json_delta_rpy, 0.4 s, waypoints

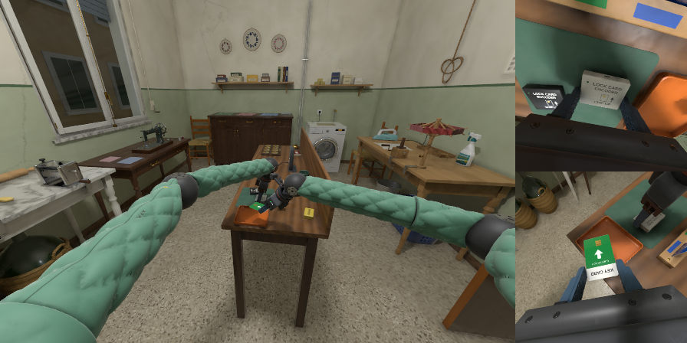R 832 68 911, 34 56 -76, 86 -51 0, 53. L 1045 122 827, 1 26 -96, -100 1 0, 70. Camera 159 11 1381, 91 12 -40, 13 -99 0

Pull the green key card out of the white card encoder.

{"right": {"position": {"x": 0.0, "y": 0.3, "z": -0.9}, "rotation": {"roll": 0.1, "pitch": 0.0, "yaw": 0.4}, "grip": 0.43}, "left": {"position": {"x": 0.4, "y": 0.1, "z": -7.3}, "rotation": {"roll": 0.0, "pitch": -0.1, "yaw": 0.1}, "grip": 0.55}}
